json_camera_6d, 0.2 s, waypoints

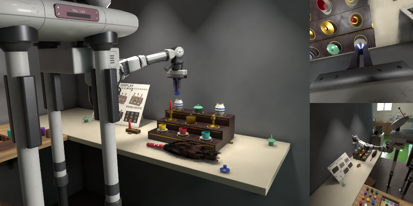R 132 -77 1545, 1 98 19, -82 -10 57, 12. Base. Camera 485, -2 -98 -20
{"arm": {"position": [0.132, -0.077, 1.545], "rotation": [-0.574, 0.161, -0.803, -0.818, -0.098, 0.566], "gripper": 0.012}, "base": [0.000, 0.000, 0.000]}

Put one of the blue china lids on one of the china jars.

{"arm": {"position": [0.142, -0.077, 1.547], "rotation": [-0.574, 0.168, -0.802, -0.819, -0.101, 0.565], "gripper": 0.000}, "base": [0.000, 0.000, 0.000]}
